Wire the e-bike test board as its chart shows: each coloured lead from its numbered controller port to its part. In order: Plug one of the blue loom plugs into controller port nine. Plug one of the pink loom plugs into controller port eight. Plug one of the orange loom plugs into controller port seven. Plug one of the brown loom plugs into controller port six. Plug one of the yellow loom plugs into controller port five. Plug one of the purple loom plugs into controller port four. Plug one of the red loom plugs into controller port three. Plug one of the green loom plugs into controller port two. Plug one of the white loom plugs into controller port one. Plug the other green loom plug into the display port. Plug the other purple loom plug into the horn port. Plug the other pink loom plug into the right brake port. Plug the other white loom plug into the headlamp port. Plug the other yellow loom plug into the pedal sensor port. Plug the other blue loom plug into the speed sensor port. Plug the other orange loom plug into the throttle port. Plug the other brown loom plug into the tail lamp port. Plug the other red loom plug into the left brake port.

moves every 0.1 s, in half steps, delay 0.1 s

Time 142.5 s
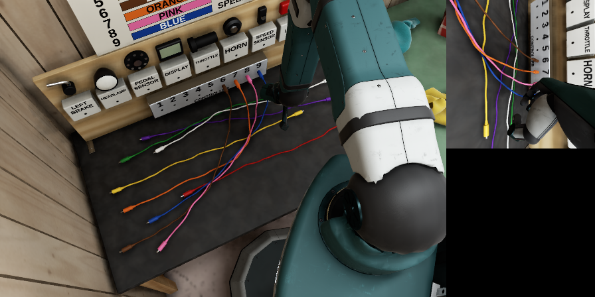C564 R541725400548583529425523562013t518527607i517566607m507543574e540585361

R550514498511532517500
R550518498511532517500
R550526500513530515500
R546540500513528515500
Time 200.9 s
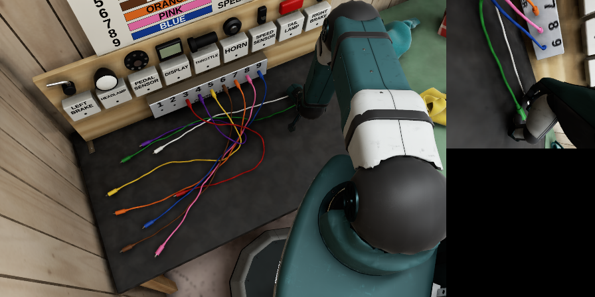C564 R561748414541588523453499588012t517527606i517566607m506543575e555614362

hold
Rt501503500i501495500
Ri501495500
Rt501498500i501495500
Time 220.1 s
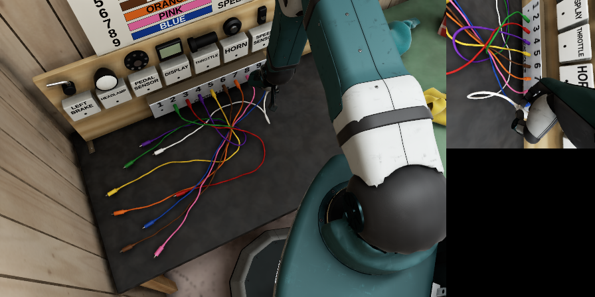C564 R528720407547584525420530551000t517537605i518557608m506545563e535581360

R399502464491466491500t503517491i504482488
R399502464491466491500t503515492i503484489
R399502464491466491500m500500499
R399502462491464491500i503484489
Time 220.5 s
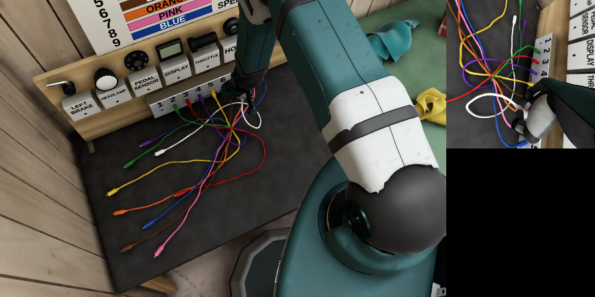C564 R508720401546583531412538528000t517537605i519557608m506545563e521580356

R399500462493464489500t503513493i503485490
R399500462493464491500t503512494i502486491
R399502462493466491500t503511495i503488492
R399502462493466489500t502508497i502490494
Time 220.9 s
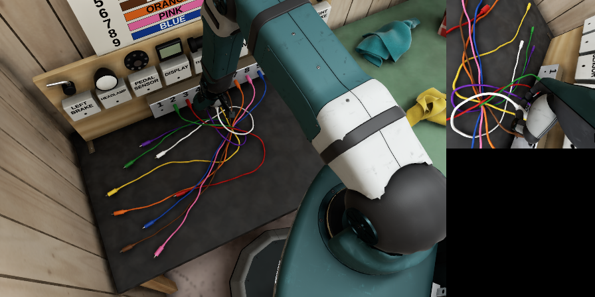C564 R490720394543582537411545505000t518536606i518557608m506545562e508581350

R397502462493464489500t502510495i503488492
R395504461493464489500t502513494i503486491
R397510462495466490500t502515492i504485490
R406520474495470492500t502517490i504483488
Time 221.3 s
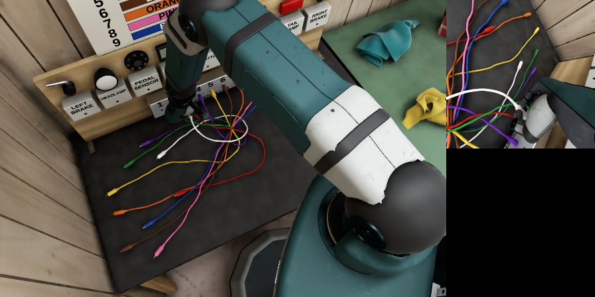C564 R466721386539581544417552478000t519536606i518557608m506545562e497584343

R417532489497476492500t502518489i504482487
R439538509498486496500
R460540523500494498500
R478534526
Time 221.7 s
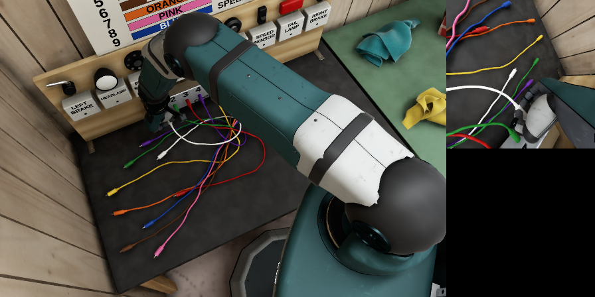C564 R452727385536580548424555465000t519536606i519557608m506545562e489596338

R486524523
R493512513
Rt502517491i504483488
R500500500t501515492i503484489
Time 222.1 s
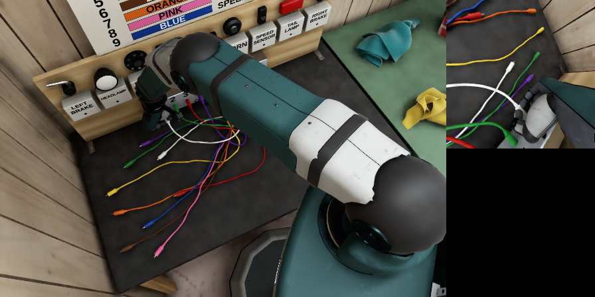C564 R449732390536580548425555464000t519536606i519557608m506545562e490606338

Rt501511495i503488492
Rt500508497i502491494
hold
R500500500
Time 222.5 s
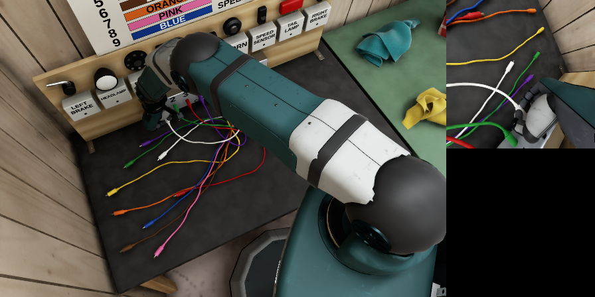C564 R449732390536580548424555464000t518536606i518557608m506545562e490606338

hold
hold
hold
hold
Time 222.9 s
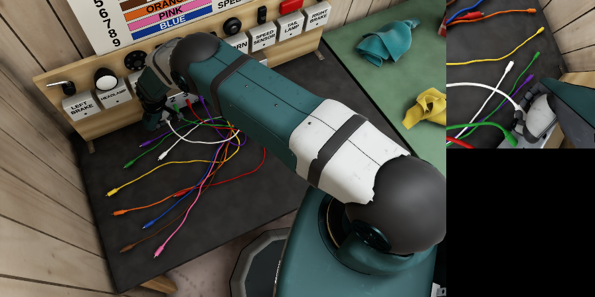C564 R449732390536580548424555465000t518536607i519557608m506545562e490606338

hold
hold
hold
hold
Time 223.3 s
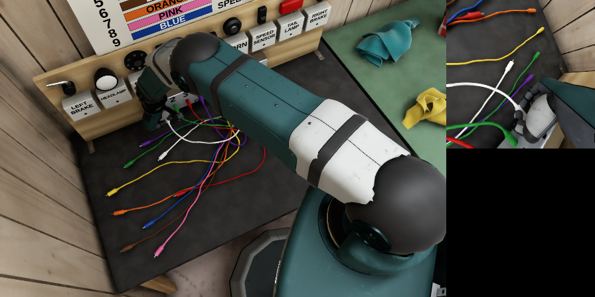C564 R449732390536580548424555465000t518536607i519557608m506545562e490606338

hold
hold
hold
hold
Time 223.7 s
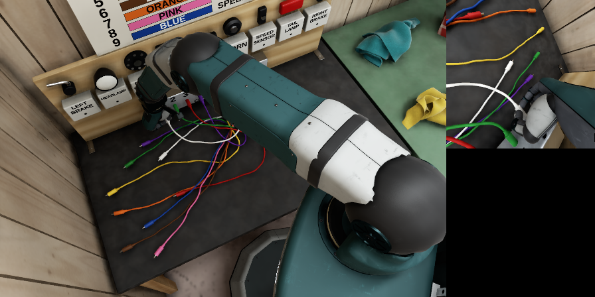C564 R449732390536580548424555465000t518536607i519557608m506545562e490606338

hold
hold
hold
hold
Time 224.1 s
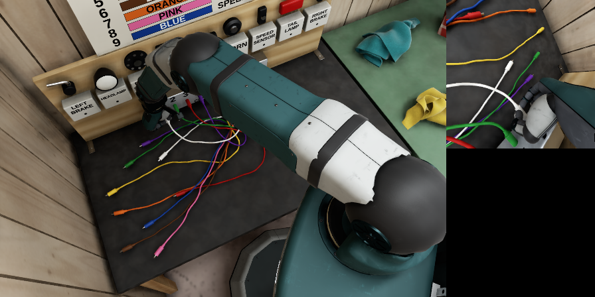C564 R449732390536580548424555465000t518536607i519557608m506545562e490606338

hold
hold
hold
hold
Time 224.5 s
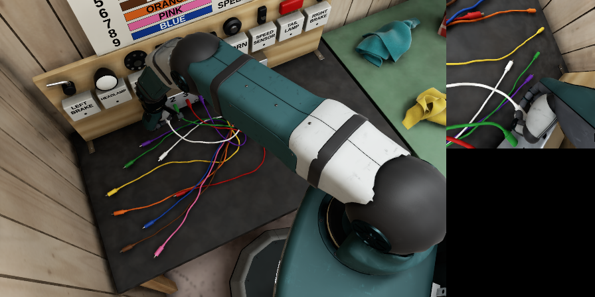C564 R449732390536580548424555465000t518536607i519557608m506545562e490606338

R500500502500498498500
R498500506
R497498510498498498500
R495498512498496498500
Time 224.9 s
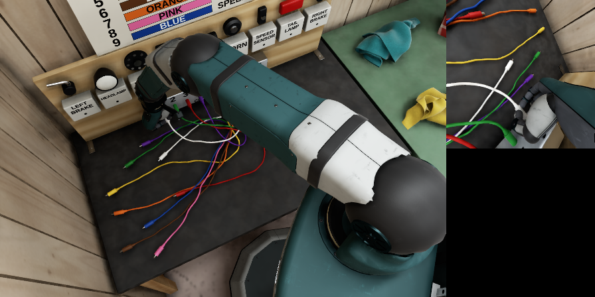C564 R448732391536580548425555464000t518535607i519557608m506545562e490607338

R497500512
R495502510
R495504510500500500500
R496508506
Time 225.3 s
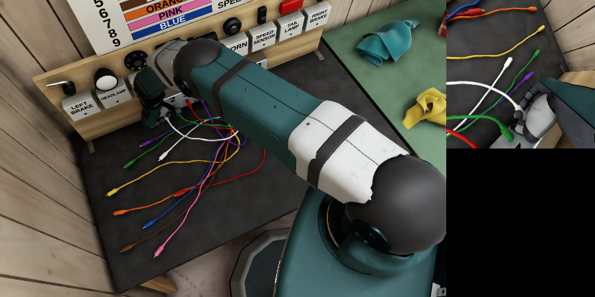C564 R447732393536580549426556462000t518535607i519557608m506545562e491609338

R498510506
R496508504
R496504504
R496500504
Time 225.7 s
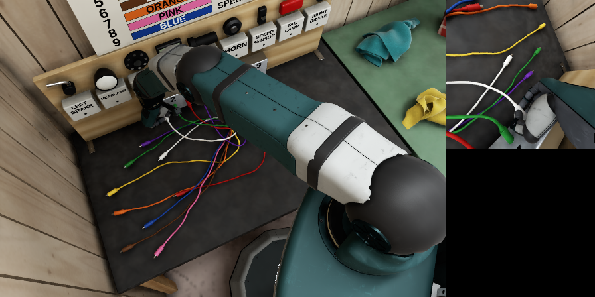C564 R447734394536580548427556462000t518535607i519556607m506545562e491613338

R496496506502502502500t500511494i502490494m500500501
R496492506t500513493i502488493
R495490508502502502500t500515491i503486491
Rt500517490i502485490
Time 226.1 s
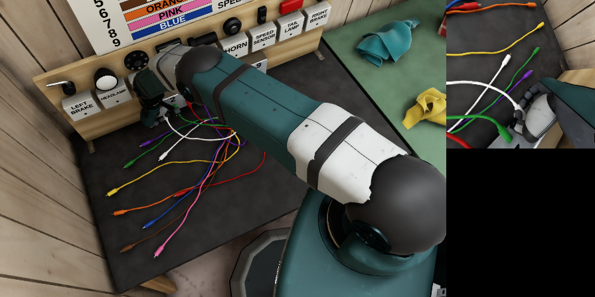C564 R446734394536580549426556463000t519535607i520556607m506545563e491613338

Rt500519489i501484489
Rt501519488i503482488
hold
R498496504
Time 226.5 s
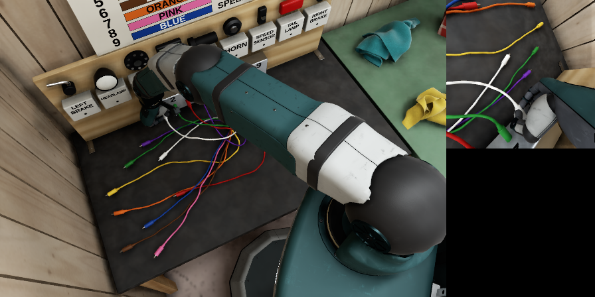C564 R446733394536580549425556463000t519536607i519556608m506545563e491612338

hold
hold
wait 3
R496496506
R495494510
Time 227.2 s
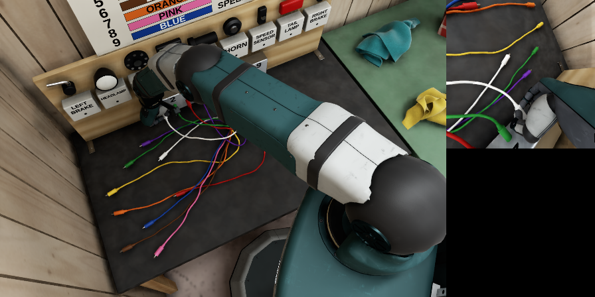C564 R446733394536580549425556463000t519536607i519556608m506545563e491612338

R493492511
R491492515
R490494519
R490494521
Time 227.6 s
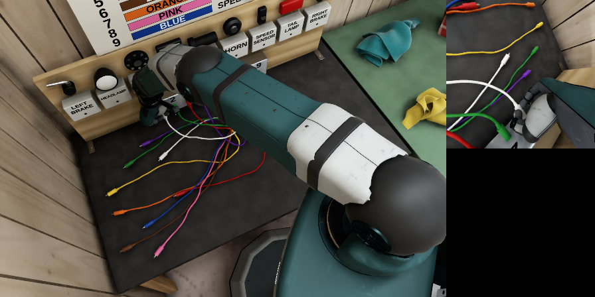C564 R446733395536580548426556463000t519536607i519556608m506545563e491613338

hold
R495496514500502502500
hold
hold
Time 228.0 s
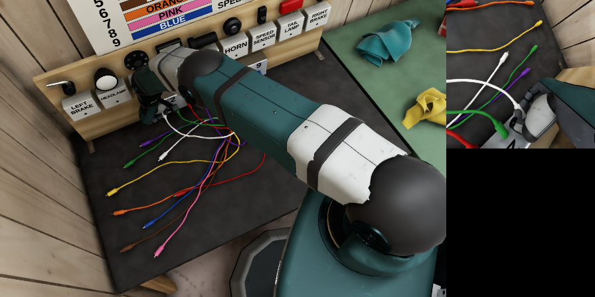C564 R445733396536580548426556463000t520536607i519556608m506545563e492615338

R495496508
R498496504
hold
Rt499515491i503486490
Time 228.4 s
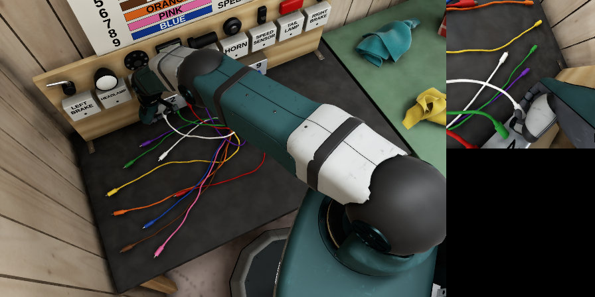C564 R445733396536580548425556464000t520536607i518556608m506545563e491614338

Rt499505497i501495497
Rt500499500i500501500
Rt500496500i499503500
R498498504500500500500t500495501i499505500
Rt499492500i499510499m500498504
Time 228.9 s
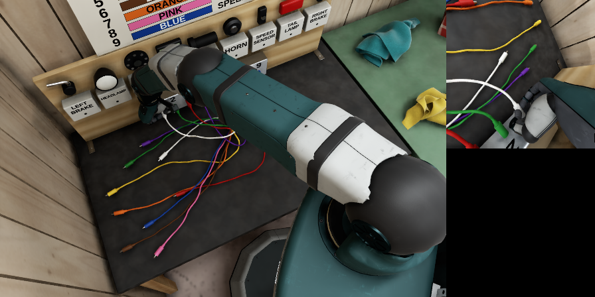C564 R445732396536580549425555464002t520534607i518558608m506545563e491614338

Rt498495500i499508499m500499505
Ri500504500m500499510
R500498498m500500508
R497484486500498500500t499500500m500500507
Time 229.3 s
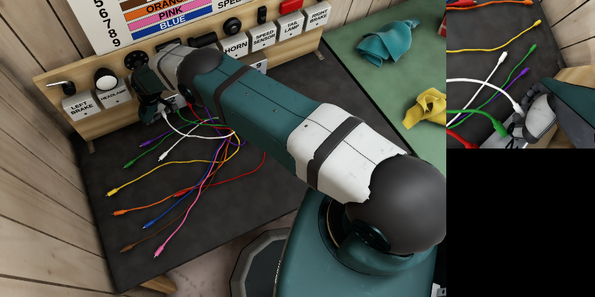C564 R445732397536580548425556464012t519528607i517567607m506544568e491614338

R497464468500496500500m500501505
R502448444m500500501
R510442431500502502500
R507454440499514508500
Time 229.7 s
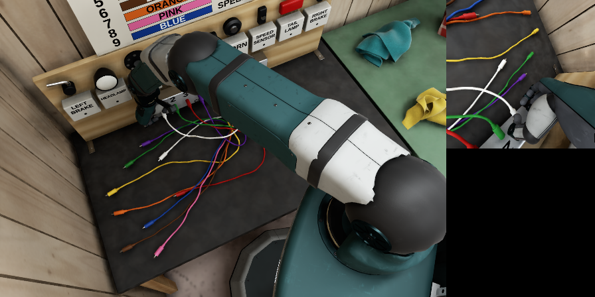C564 R445726390534580549426555462012t518528607i518566608m506544576e489602337

R498474456499528512500
R488490469497534514500
R484496477497536516500
R483496481497536516500
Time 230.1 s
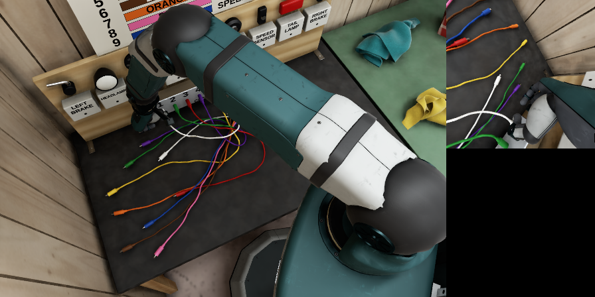C564 R445720380535583543416549475012t518528607i518566608m506543575e487589334

R485498481497534516500
R485500481497534518500
R483502483497534518500
R483502485495534518500
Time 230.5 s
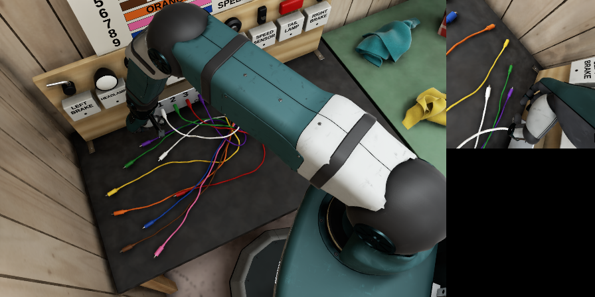C564 R442719376535587534408539494012t518528607i518566608m506543575e486587332

R485504487495532518500
R485504487495532518500
R485504485492532519500
R485504485492532519500
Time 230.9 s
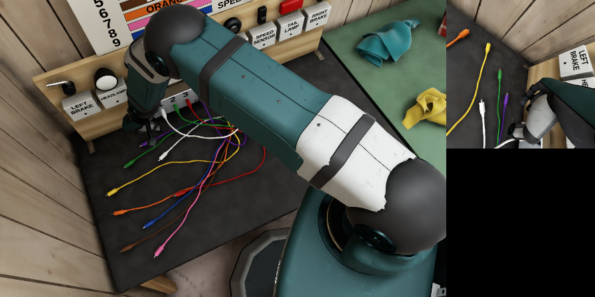C564 R438720372530593521405526518012t518528607i518566608m506543575e485587331

R485504485492532519500
R485506485492532519500
R487508485492532521500
R487508485490532521500
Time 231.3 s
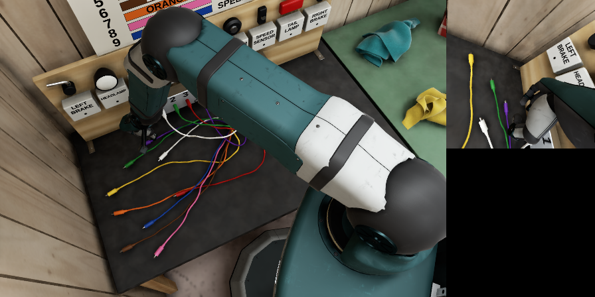C564 R434721369520598510409515539012t518528607i518566608m506543575e484587331

R487510485490530521500
R487510487490530521500
R487512487488530521500
R485512485488528521500
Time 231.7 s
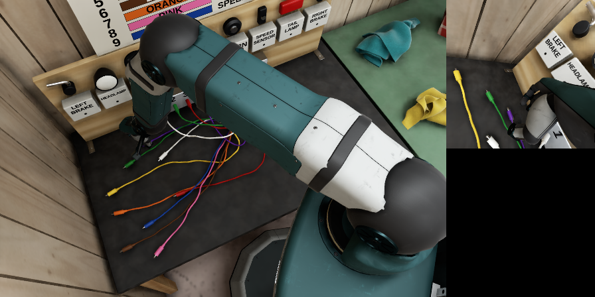C564 R431724366506600500418505558012t518528607i518566608m506543575e483589330

R485514485488528521500
R487518485488528523500
R487520485488528523500
R487526485486528523500
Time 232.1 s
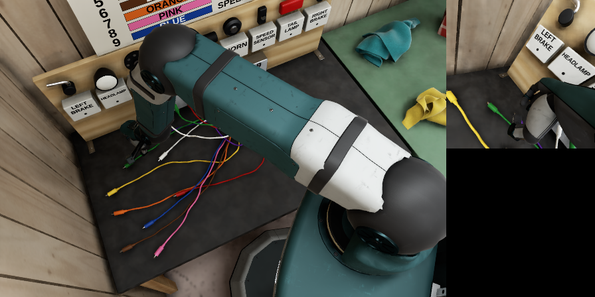C564 R428726362489599492432499573012t518528607i518566608m506543575e482593329

R485530487486526523500
R485544487486524523500
R485552489488522521500
R489550491491514513500
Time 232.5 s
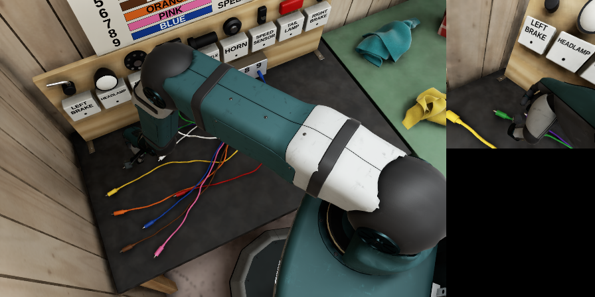C564 R424733359471595486447497585012t518528607i518566608m506543575e481602328

R494536498
R498520500500502502500
hold
hold
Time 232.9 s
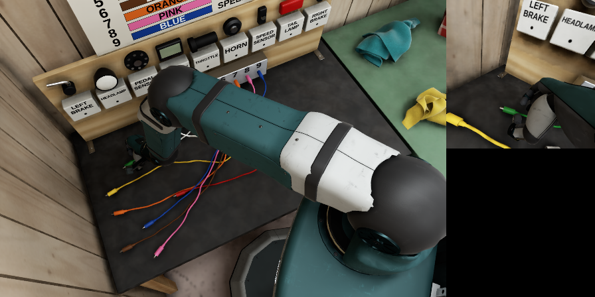C564 R422741358464592484453497588012t518528607i518566608m506543575e481611326

hold
R490512503500500500500
R478524504
R478532502
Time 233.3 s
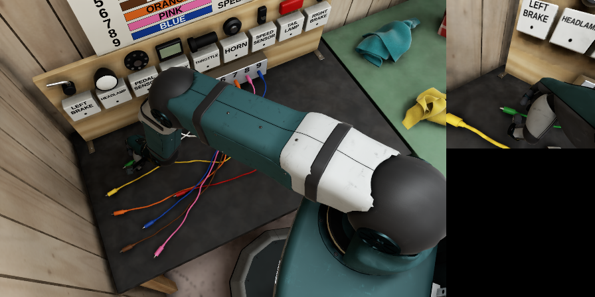C564 R421742359464592484453497588012t518528607i518566608m506543575e481613326

R486530503500500502500
R494526502
R498520500
R500512500
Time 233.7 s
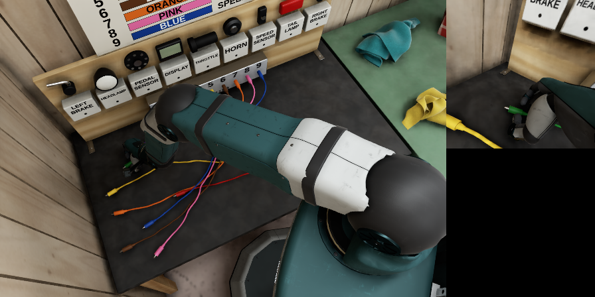C564 R418748359463591483453497588012t518528607i518566608m506543575e482621324

hold
Rt499505500i500495500
hold
Ri500495500
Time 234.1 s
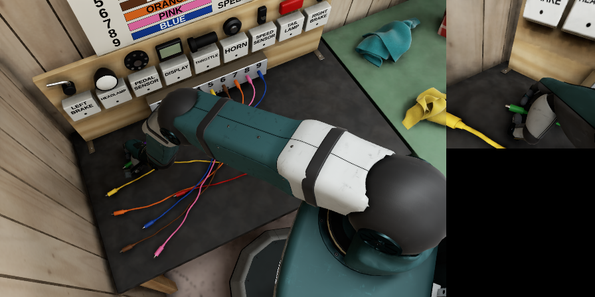C564 R417749359463591483453497588011t518528606i518565608m506543575e482622324

Rt500502500i501495500
Ri501495500
Rt500501501i501495500
Rt499503501i500495500
